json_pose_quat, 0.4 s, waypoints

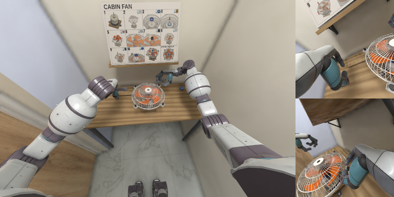R 725 -162 175, -49 57 -66, 74 67 3, 7, tips 24 39 133, 26 79 137, 9 54 93. L 615 164 216, 14 0 -99, -98 -13 -14, 7, tips 24 -39 133, 26 -78 135, 9 -55 93. Base. Head -5 51. Camera 140 -7 732, 62 -6 -78, -9 -100 0
{"right": {"position": [0.725, -0.162, 0.175], "rotation": [0.372, -0.362, -0.836, -0.180], "gripper": 0.007, "thumb": [0.024, 0.039, 0.133], "index": [0.026, 0.079, 0.137], "middle": [0.009, 0.054, 0.093]}, "left": {"position": [0.615, 0.164, 0.216], "rotation": [0.048, -0.751, 0.656, -0.051], "gripper": 0.007, "thumb": [0.024, -0.039, 0.133], "index": [0.026, -0.078, 0.135], "middle": [0.009, -0.055, 0.093]}, "base": [0.000, 0.000, 0.000], "head": [-0.090, 0.894]}

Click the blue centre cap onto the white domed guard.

{"right": {"position": [0.728, -0.166, 0.174], "rotation": [0.368, -0.366, -0.836, -0.176], "index": [0.026, 0.078, 0.135]}, "left": {"position": [0.616, 0.164, 0.215], "index": [0.026, -0.079, 0.136]}, "head": [-0.089, 0.894]}
